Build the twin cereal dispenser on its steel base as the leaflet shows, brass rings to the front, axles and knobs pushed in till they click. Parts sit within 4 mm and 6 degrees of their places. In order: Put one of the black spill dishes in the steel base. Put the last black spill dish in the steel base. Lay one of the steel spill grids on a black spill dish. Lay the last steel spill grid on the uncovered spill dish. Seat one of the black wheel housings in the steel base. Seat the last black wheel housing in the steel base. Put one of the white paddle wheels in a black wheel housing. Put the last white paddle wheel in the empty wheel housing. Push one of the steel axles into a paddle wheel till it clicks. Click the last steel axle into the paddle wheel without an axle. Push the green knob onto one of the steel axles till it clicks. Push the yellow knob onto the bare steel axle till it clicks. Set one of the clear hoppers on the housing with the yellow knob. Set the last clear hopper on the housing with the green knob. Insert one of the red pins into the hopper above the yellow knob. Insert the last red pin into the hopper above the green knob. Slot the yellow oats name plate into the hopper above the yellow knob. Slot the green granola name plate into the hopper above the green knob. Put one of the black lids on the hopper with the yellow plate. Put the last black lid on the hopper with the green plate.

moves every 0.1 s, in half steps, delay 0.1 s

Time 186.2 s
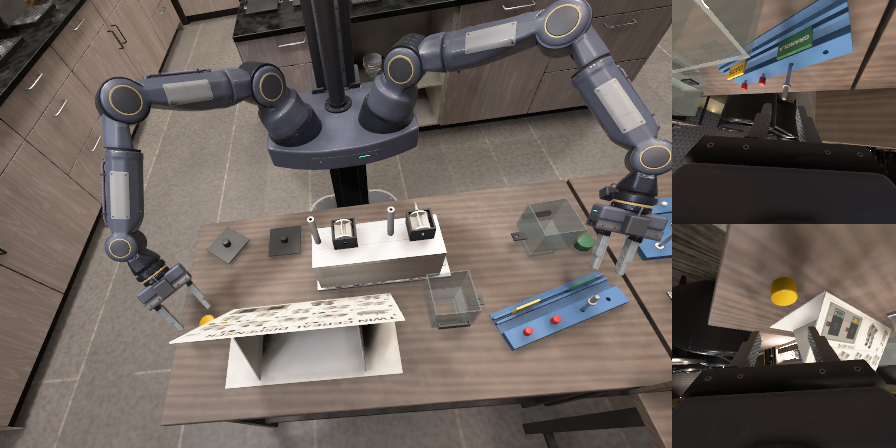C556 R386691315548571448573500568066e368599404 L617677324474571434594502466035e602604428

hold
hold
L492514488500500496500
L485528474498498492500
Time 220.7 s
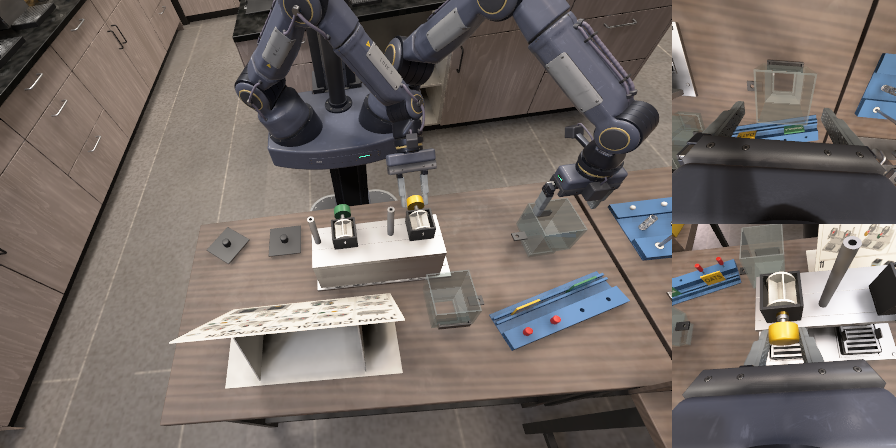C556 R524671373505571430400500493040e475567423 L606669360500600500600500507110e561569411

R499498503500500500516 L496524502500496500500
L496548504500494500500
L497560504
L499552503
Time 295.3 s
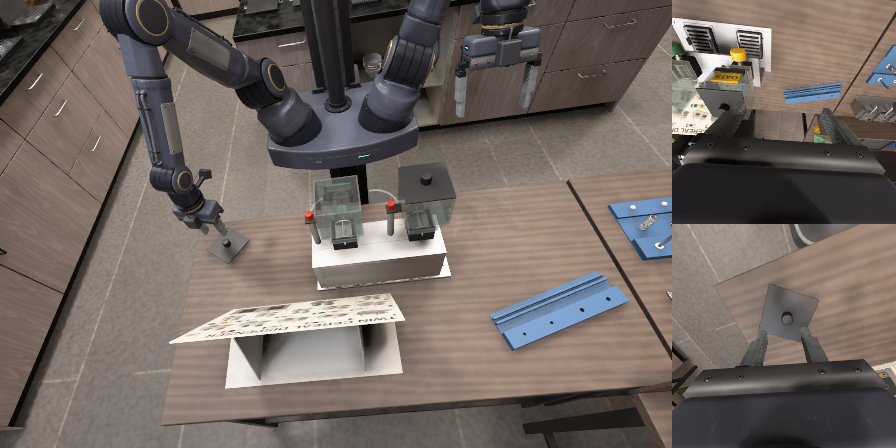C556 R386691376500600500598500481048e398564412 L558613382503594466600499506108e560553480

R509546500
R507554501
R505552502498500501500
R503544501
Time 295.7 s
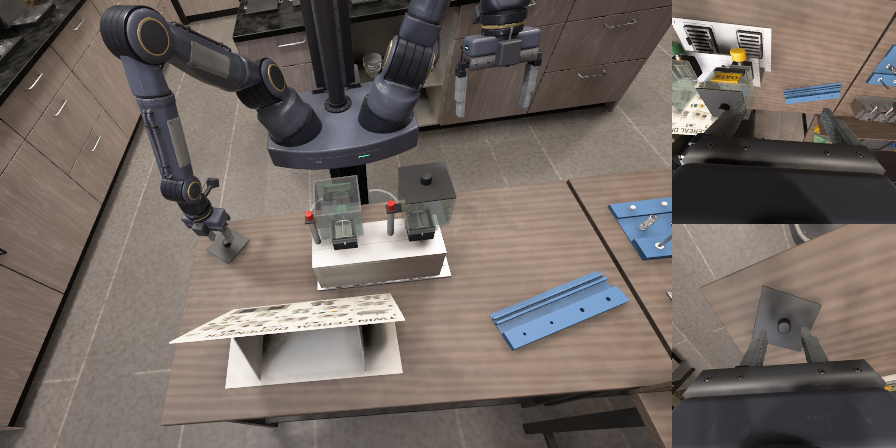C556 R388700376500600500598500481048e397568406 L558613382503594466600499506108e560553480

R501536502
R500524500
R501514502500500500460
R499506503500500500460
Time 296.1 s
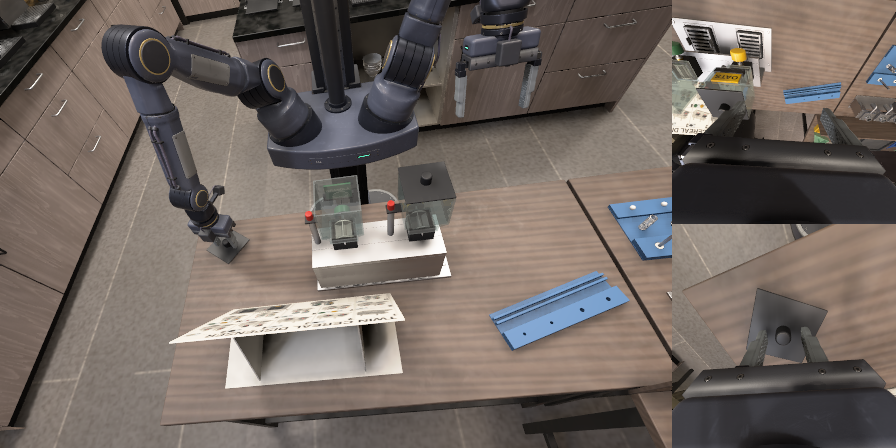C556 R388707376500600500598500481048e396574401 L558613382503594466600499506108e560553480

R499502503500500500460
R501500502500500500460
R501500502500500500473
hold
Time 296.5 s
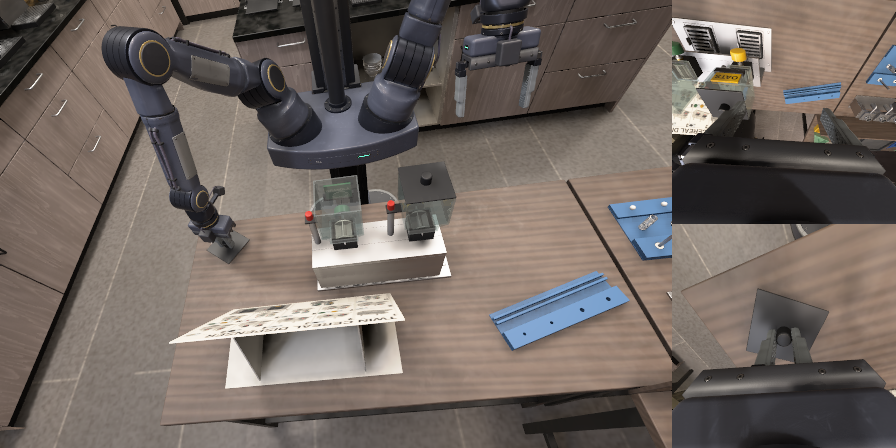C556 R388707376500600500598500481021e396575400 L558613382503594466600499506108e560553480

hold
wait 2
R507476501500498500500
R517446498499496498500
R539418492498490496500
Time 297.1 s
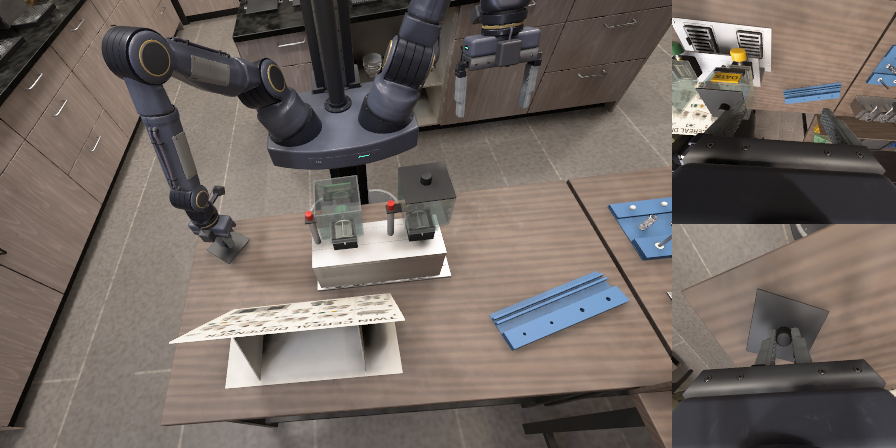C556 R389704376500600500598500482021e397571404 L558613382503594466600499506108e560553480

R559404489498484492500
R573394484497478490500
R574396483497478490500
R579398483496480493500
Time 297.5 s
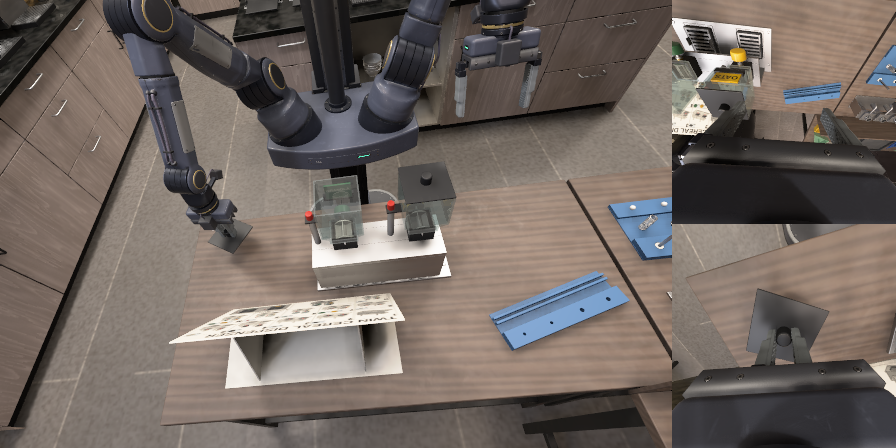C556 R399687373505600499600495492021e401561414 L558613382503594466600499506108e560553480

R581398483496480493500
R580398485496482493500
R580400485498484492500
R581400484498484492500
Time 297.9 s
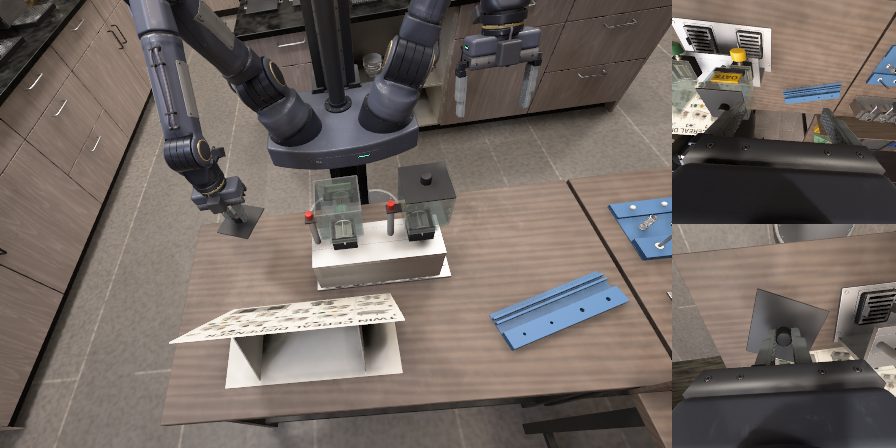C556 R416666370510599497599490506021e404554428 L558613382503594466600499506108e560553480

R582402486497486495500
R587400486496486496500
R584406485498488496500
R588408483499486498500
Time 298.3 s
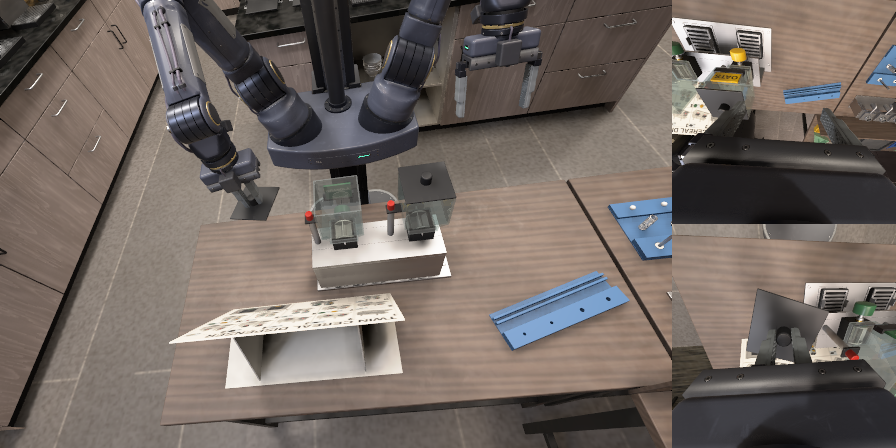C556 R435643366514599496597487518021e406551435 L558613382503594466600499506108e560553480

R593414481498484501500
R599426478497482504500
R606440475498480505500
R612466474501480511500e572508442
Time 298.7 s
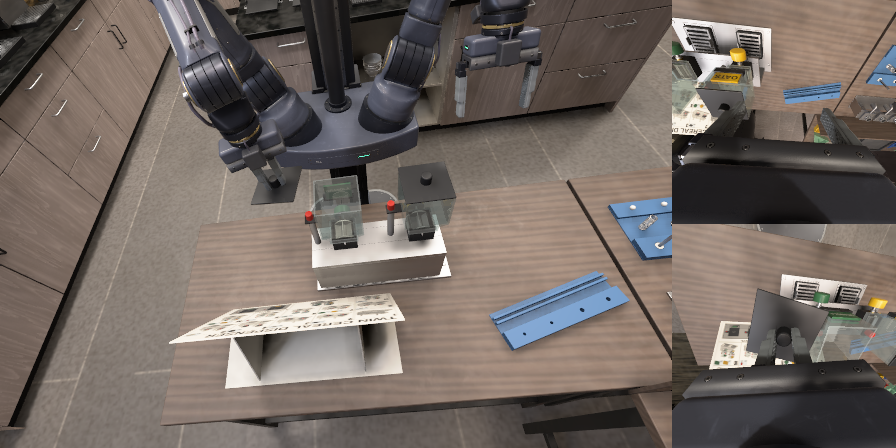C556 R452628362514599497595488528021e410551432 L558613382503594466600499506108e560553480

R611490476501480515500
R591508482501486515500
R569512486502490513500
R541512493502494508500
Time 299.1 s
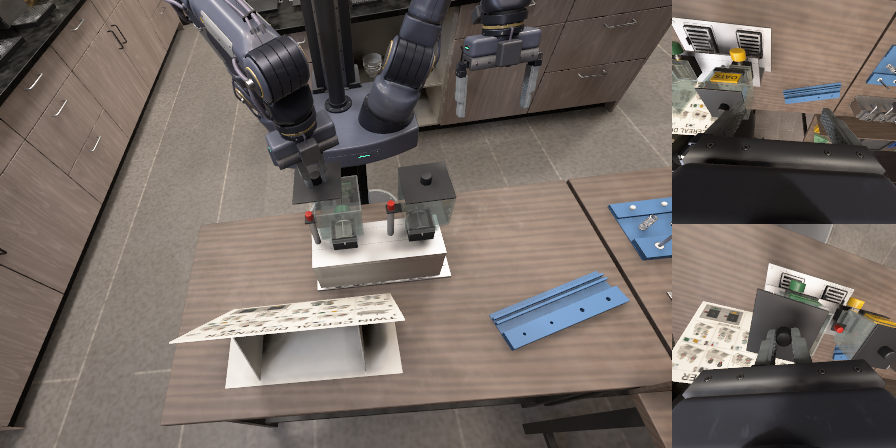C556 R474624357504600499592496540021e426553420 L558613382503594466600499506108e560554480

R525508497500496504500
hold
hold
R498498501
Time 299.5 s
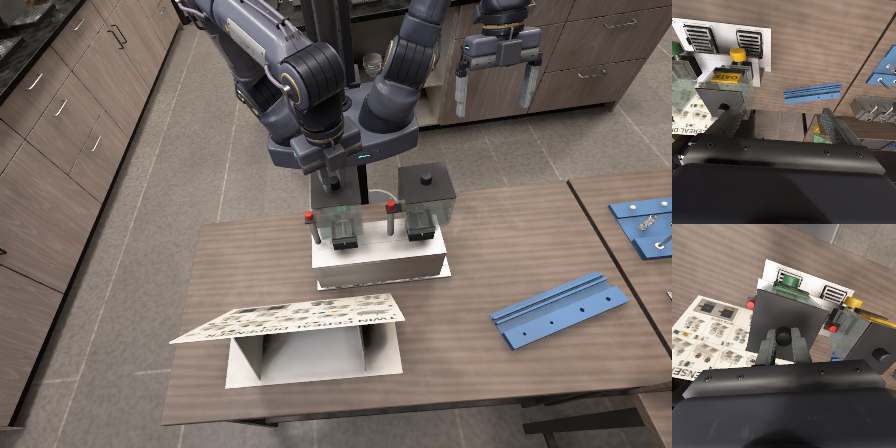C556 R480626355500600500590500543021e432555416 L558613382503594466600500506108e560554480

hold
hold
R498500501496498497500
R498504501494498492500
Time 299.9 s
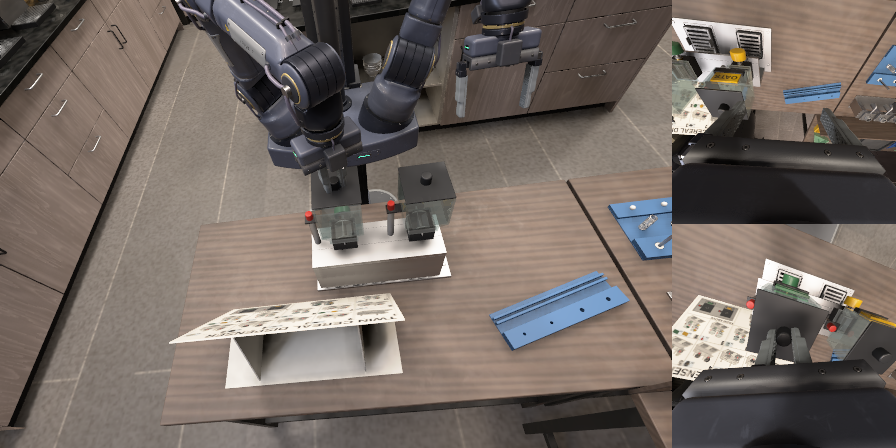C556 R480626355500600500590500543021e432555416 L558613382502594466600500506108e560554480

R498504501493498490500
R500502500495498494500
R500508500
R497512504
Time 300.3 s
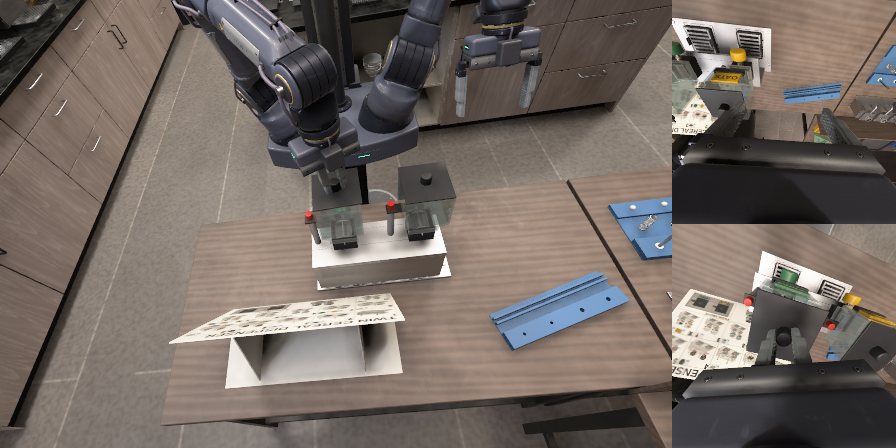C556 R481628355505600495590497544021e430554417 L558613382502594466600500506108e560554480

R491510509
R487504511
R492506506504500504500
R498512501510500511500
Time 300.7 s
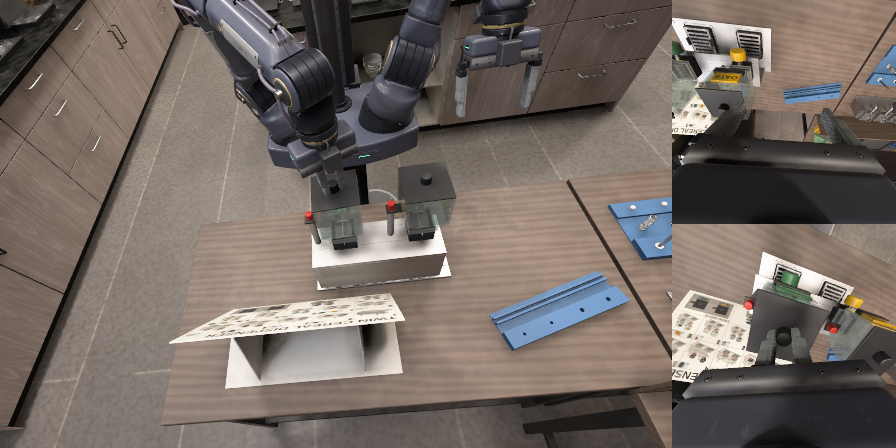C556 R479629356505600496590497544021e429554418 L558613382502594466600500506108e560554480

R505510497
R506506499
R502504504500500500500
R500504504
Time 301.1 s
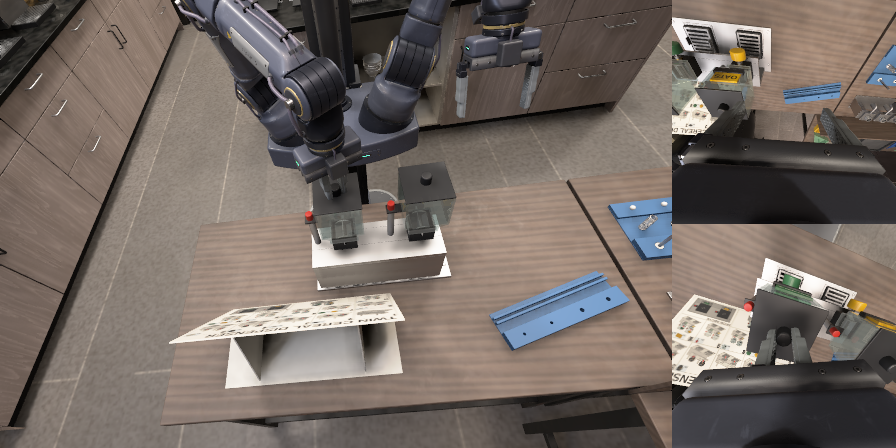C556 R480631355500600500590500544021e432556415 L558613382502594466600500506108e560554480

R499502503
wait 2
R498500501500500500518
hold
R498498501
hold
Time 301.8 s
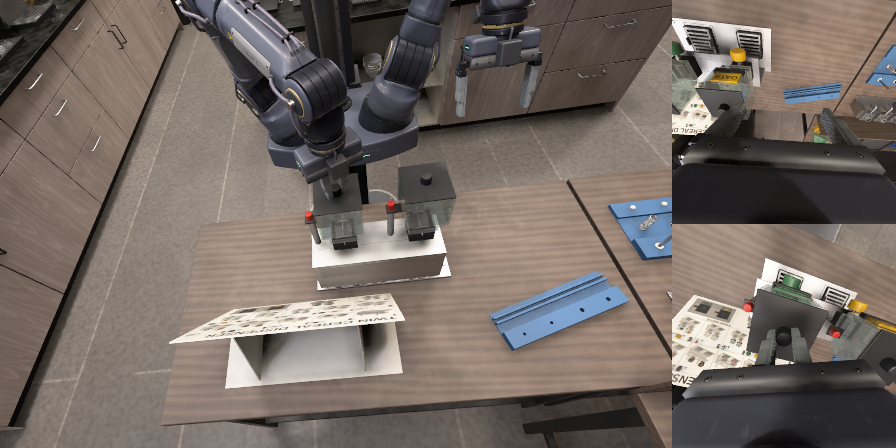C556 R480632355500600500590500544021e432556415 L558613382502594466600500506108e560554480

hold
hold
hold
hold
R499472503
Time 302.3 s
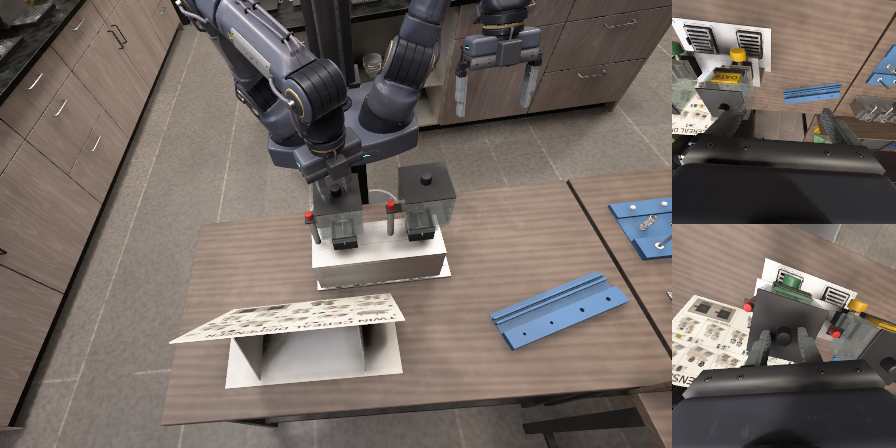C556 R480632355500600500590500544039e432556415 L558613382503594466600500506108e560554480

R491446504500502500507
R456442511492508497500
R415462517485514496528
R385476525479520495500
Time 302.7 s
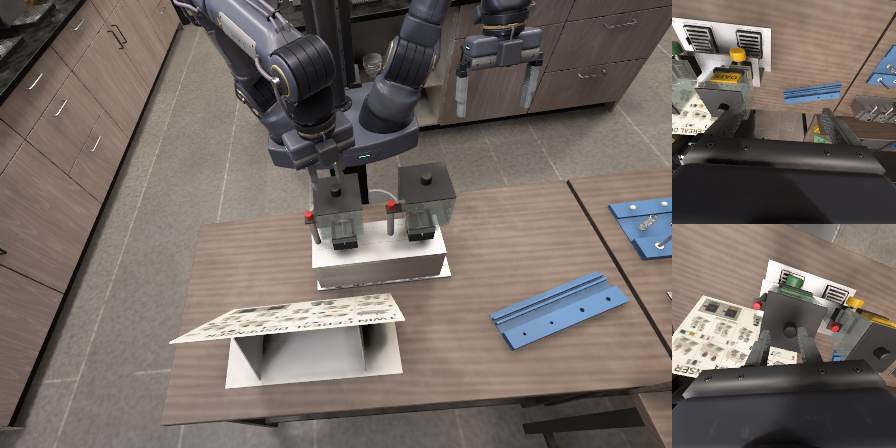C556 R475623356501600497591501541039e429554418 L558613382502594466600500506108e560554480

R374484529480522496540
R370486531483522497526
R371482532487522500531
R374480533485520501500
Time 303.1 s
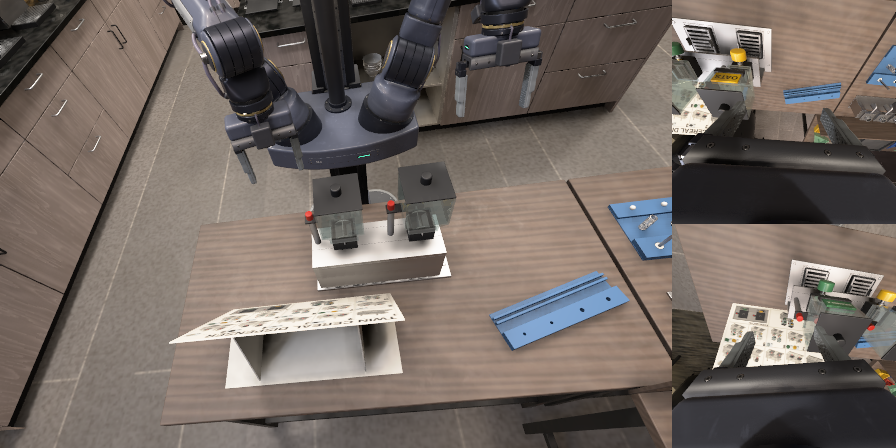C556 R446619363502598482597503524099e408549441 L558613382502594466600500506108e560554480

R373478536485518501512
R375478537484518499500
R383478538483518497500
R402482533487514495500
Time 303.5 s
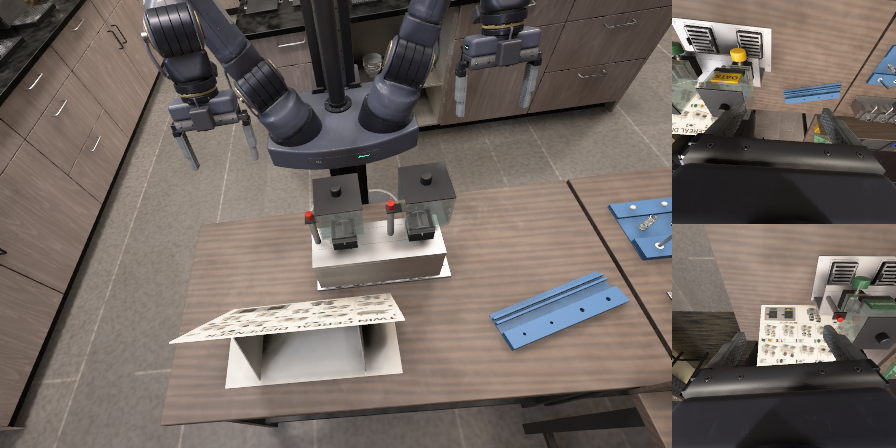C556 R424615369500596472599504513110e398551456 L558613382502594466600500506108e560554480

R426486526492510493500
R453490517496506496500
R471494510498504496500
R487496504
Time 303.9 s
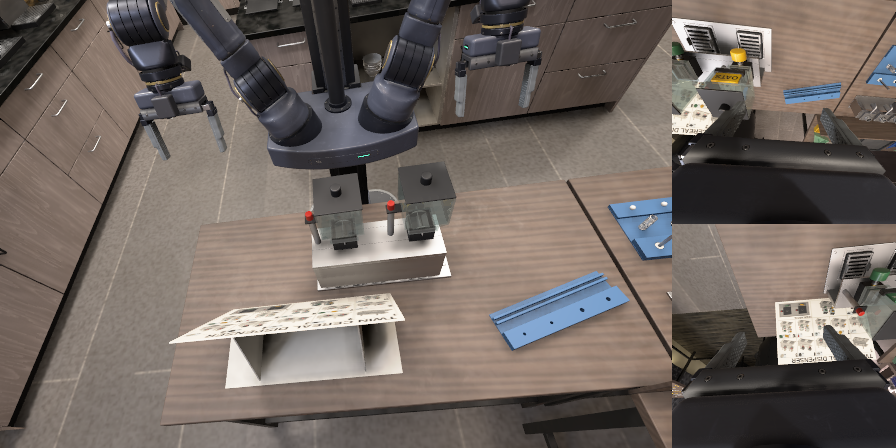C556 R410613374502594466600500506110e393555470 L558613382503594466600500506108e560554480

hold
hold
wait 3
R503500501
hold
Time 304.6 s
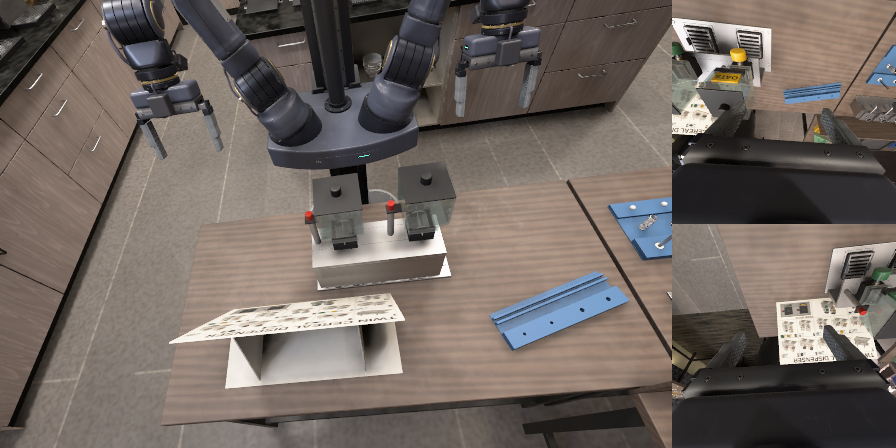C556 R408613374502594466600500506110e393555470 L558613382503594466600499506108e560554480

hold
hold
hold
hold
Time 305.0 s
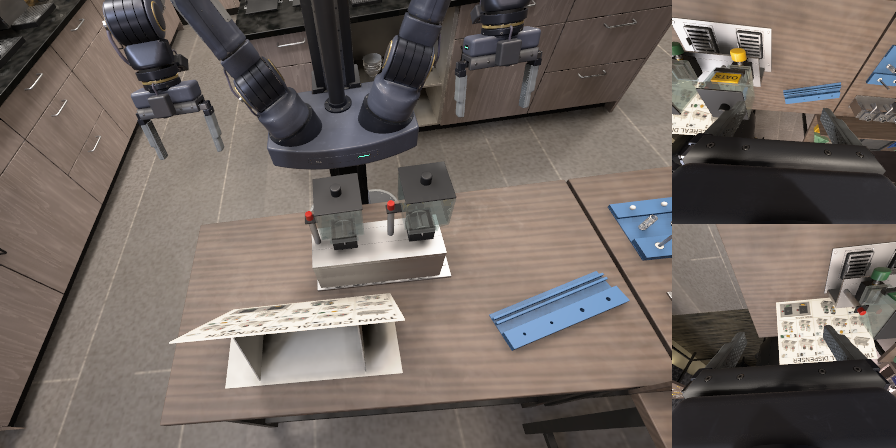C556 R409613374502594466600500506110e393555470 L558613382503594466600499506108e560554480

hold
hold
hold
hold
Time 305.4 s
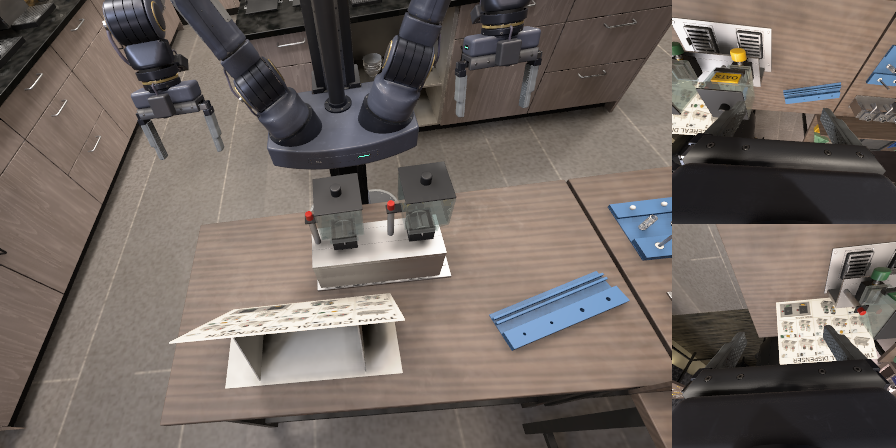C556 R409613374502594466600500506110e393555470 L558613382503594466600499506108e560554480

hold
hold
hold
hold
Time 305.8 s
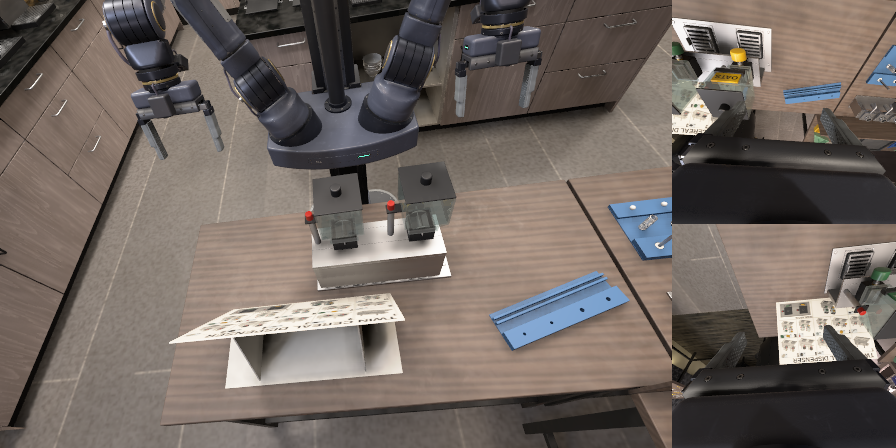C556 R409613374502594466600500506110e393555470 L558613382503594466600499506108e560554480

done
